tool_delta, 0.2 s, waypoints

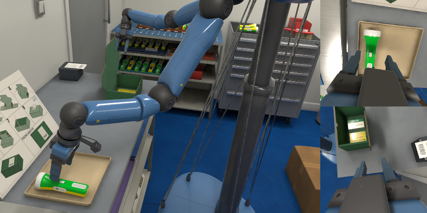R -192 556 1680, -12 82 -56, -99 -8 11, 44. L -274 652 736, -26 96 7, 23 -1 97, 70. Base. Camera 744, 3 48 88, 100 -7 0

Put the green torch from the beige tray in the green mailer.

R499500500 L499498507501500500500 B500500500
